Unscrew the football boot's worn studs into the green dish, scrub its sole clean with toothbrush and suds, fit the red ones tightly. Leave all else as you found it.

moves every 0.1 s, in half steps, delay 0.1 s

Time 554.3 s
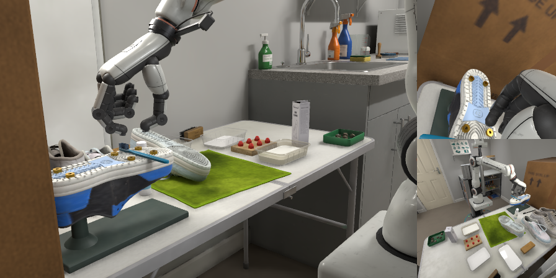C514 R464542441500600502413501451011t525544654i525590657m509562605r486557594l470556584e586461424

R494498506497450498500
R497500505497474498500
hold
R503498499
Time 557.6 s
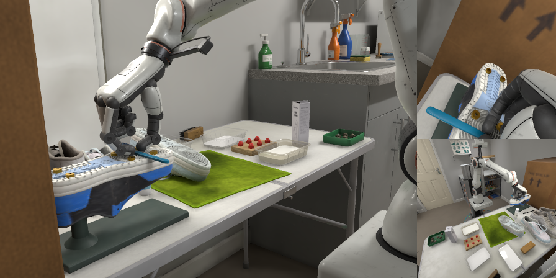C514 R463553443500600501422501438000t525551655i526576657m510562597r486558586l470558578e578463428

R502494501t501509496i502492496m500501497r500501497l500500498
R502488501
R503480499t501511495i502491495m500501497r500501497l500501498
R503470499
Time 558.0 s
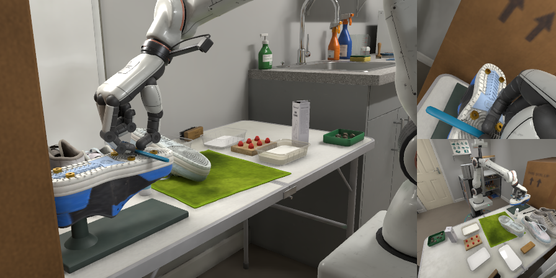C514 R463552443501600501422501438000t525551655i527576657m510563593r486559583l469558576e578463428

R502462501t501511495i501489494m500500498r499502498l500501498
R502458501
R503458499m500500498r500502498l501500498
R503466499
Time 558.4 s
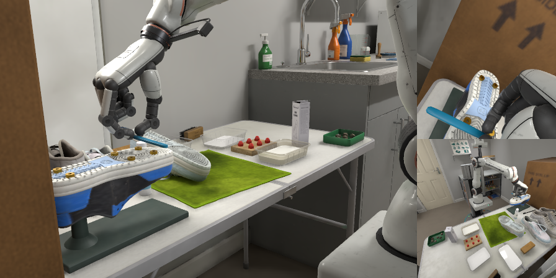C514 R463544443500600501422501438000t524551655i526576658m510563591r485561581l469559574e579463428

hold
hold
hold
R502498501
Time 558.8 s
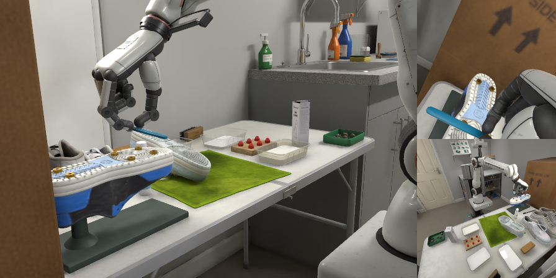C514 R463541443500600501422501438000t524551655i526576658m510563590r486561580l469559572e580463427

R505496503499502502500t502512494r499500499l500501500
R523494519499508502500
R545492537500516500500
R568502558498526499500
R585516571498532499500
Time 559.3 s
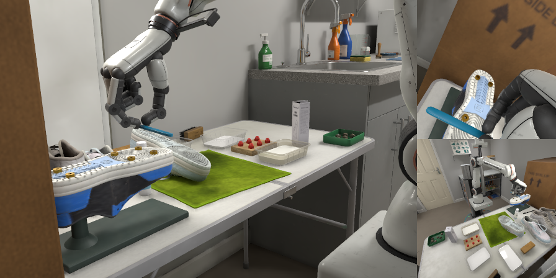C514 R468541447500600501418500443000t524551655i526576658m510563590r485561580l469560572e584462426

R593524578498534499500
R593524578501534498500
R590524579501532498500
R592524580499534497500
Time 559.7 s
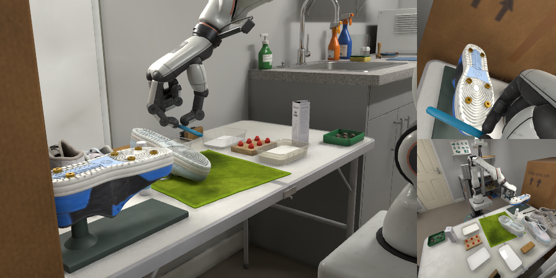C514 R487545463500600499406499465000t524551655i526576658m510563590r485561580l469560572e597460421

R591524577500534496500
R593524578502534497500
R592524580501534498500
R590524579499532497500
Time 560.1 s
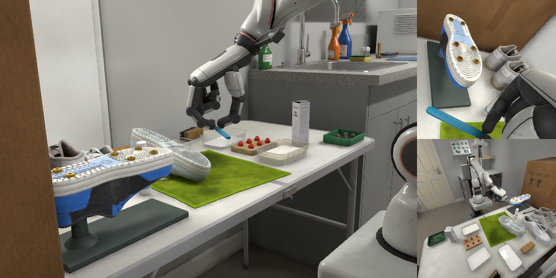C514 R507550480499600498401499490000t524551655i526576658m510563590r485561580l469560572e604460414

R591524577500532496500
R591524577500534496500
R590524579500534496500
R592524580502534497500
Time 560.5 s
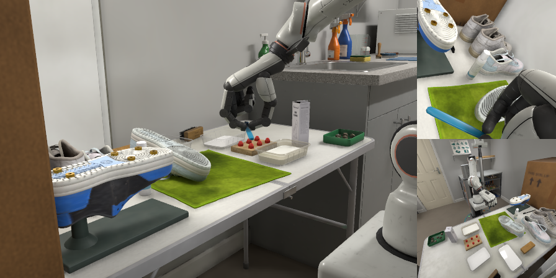C514 R529556498498600496402499518000t524551655i526576658m510563590r485561580l469560572e603461411

R592526580502534497500
R592526580499534497500
R592524580499534497500
R592524580501534498500
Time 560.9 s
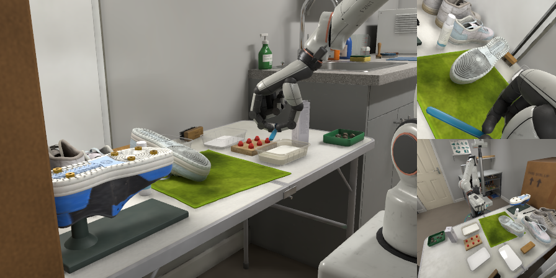C514 R546561513497600495408499540000t524551655i526576658m510563590r485561580l469560572e601460414

R593524578502534497500t503512494
R591526577502534497500
R590524579501534498500
R590524579501534498500
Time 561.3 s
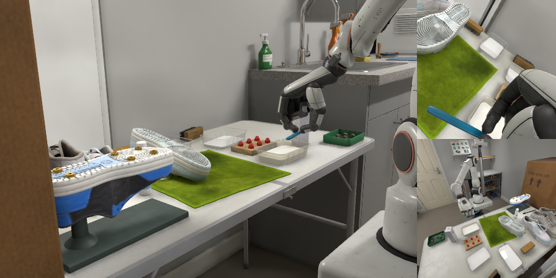C514 R566567530496600495422500562000t524551655i526576658m510563590r485561580l469560572e599460423

R592524580501534498500
R588526575501534498500
R568528558502526497500
R544528539502516497500
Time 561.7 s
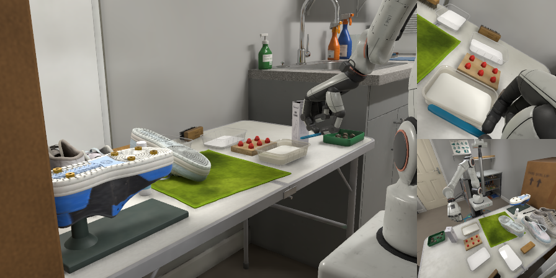C514 R586572546494600495439500580000t524551655i526576658m510563590r485561580l469560572e601462435

R521518520504508498500
hold
hold
R498498499501500498500
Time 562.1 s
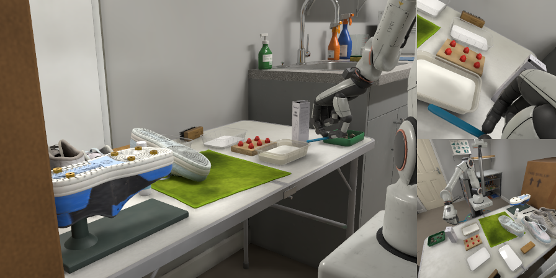C514 R592576552494600496446500584000t524551655i526576658m510563590r485561580l469560572e603463440

hold
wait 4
R498500499
hold
hold
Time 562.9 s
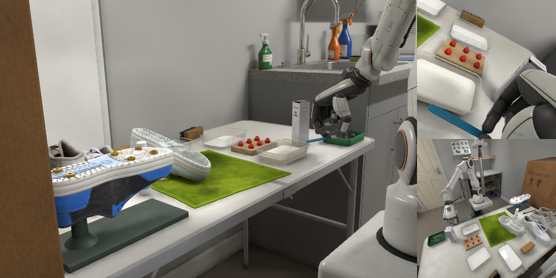C514 R591576552495600497446500584000t524551655i526576658m510563590r485561580l469560572e603463440

hold
R499518497502500497500
R499538497504500493500
R497544498504502493500
R498538499
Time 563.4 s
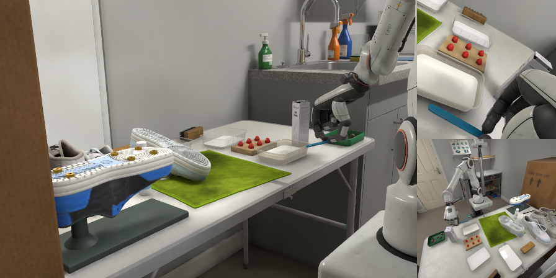C514 R592582552498600498446500584000t524551655i526576658m510563590r485561580l469560572e602463441

R498532499
R501526498503500499500
R501522498
R501518498
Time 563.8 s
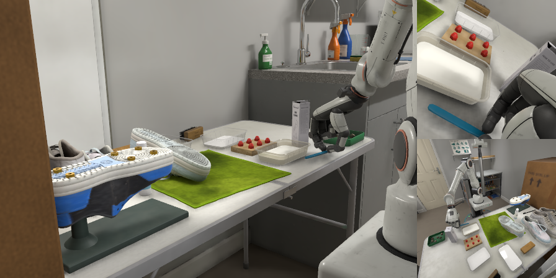C514 R591588552499600499447500585000t524551655i526576658m510563590r485561580l469560572e603464444

R500508500
hold
hold
hold
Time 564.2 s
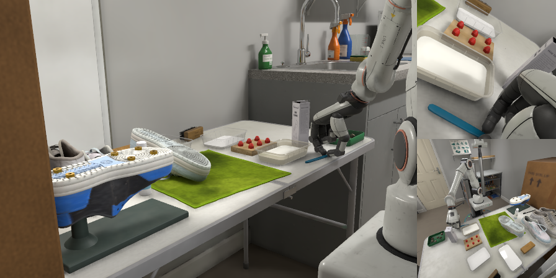C514 R591590552499600500447500585000t524551655i526576658m510563590r485561580l469560572e603464445

Rt502506497i501495497
Rt499500500i500499500
Rt500499500i500501500
Rt500498500i500502500
Rt500497500i499503500
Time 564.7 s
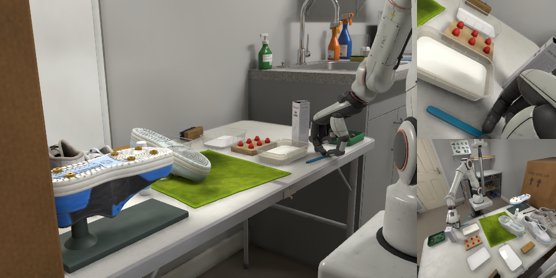C514 R591590552499600500447500585000t524551655i526577658m510563590r485561580l469560572e603464445

Rt500493500i499510500m500499507r501497504l501497504
Ri499510499m499498510r501496506l500498504
Rt500497499m499498510r500498509l501497507
Rt500501499m500500503r500499507l501499504
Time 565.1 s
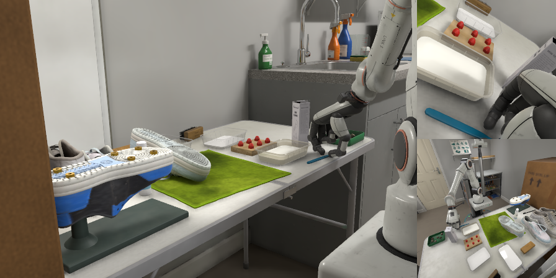C514 R591590552499600500447500585008t524545655i525586657m509562596r486558583l469557575e603464445

Rt500501500m500500503r500500506
Rm500500503l501500502
Rm500500503r500500503l500500502
Rm500500503l500500502
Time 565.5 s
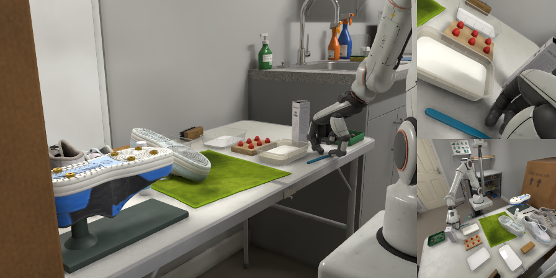C514 R591590552499600500447500585009t524545655i525589657m509561602r486557592l470556580e603464445

Rm500501503l500500503
R498496499
R498490499
R501480498l501499501
